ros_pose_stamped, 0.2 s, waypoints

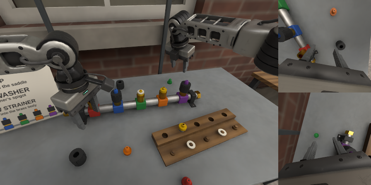R 633 -238 960, 21 -27 -94, -79 -61 0, 53. L 375 130 946, 1 0 -100, -90 43 -1, 60. Base. Camera 124 -6 1248, 76 -6 -65, -8 -100 0
right_pose: {position: {x: 0.6332, y: -0.2382, z: 0.9604}, orientation: {x: 0.884, y: -0.435, z: 0.156, w: 0.076}}
right_gripper: {position: 0.0530}
left_pose: {position: {x: 0.3746, y: 0.1300, z: 0.9460}, orientation: {x: -0.534, y: 0.845, z: -0.001, w: 0.004}}
left_gripper: {position: 0.0599}
base: {forward: 0.0000, left: 0.0000, turn_left: 0.000}

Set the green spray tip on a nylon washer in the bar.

right_pose: {position: {x: 0.6625, y: -0.2367, z: 0.9378}, orientation: {x: 0.924, y: -0.304, z: 0.222, w: 0.067}}
left_pose: {position: {x: 0.3432, y: 0.1495, z: 0.9320}, orientation: {x: -0.708, y: 0.707, z: 0.002, w: 0.001}}
base: {forward: -0.0005, left: -0.0001, turn_left: 0.000}
